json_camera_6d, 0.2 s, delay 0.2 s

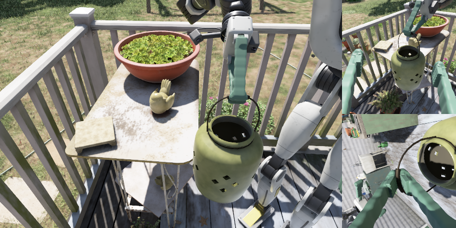R 134 -35 464, -8 94 -33, 7 34 94, 0. L 248 59 282, -60 -30 74, 80 -19 57, 124. Camera 1386, -2 -77 -64
{"right": {"position": [0.134, -0.035, 0.464], "rotation": [-0.994, -0.052, 0.093, 0.070, 0.339, 0.938], "gripper": 0.000}, "left": {"position": [0.248, 0.059, 0.282], "rotation": [0.033, -0.935, -0.353, 0.797, -0.189, 0.574], "gripper": 0.124}}

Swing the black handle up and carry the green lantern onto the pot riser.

{"right": {"position": [0.054, -0.079, 0.459], "rotation": [-0.983, -0.111, 0.146, 0.106, 0.310, 0.945], "gripper": 0.000}, "left": {"position": [0.249, 0.059, 0.282], "rotation": [0.033, -0.935, -0.353, 0.797, -0.188, 0.574], "gripper": 0.124}}
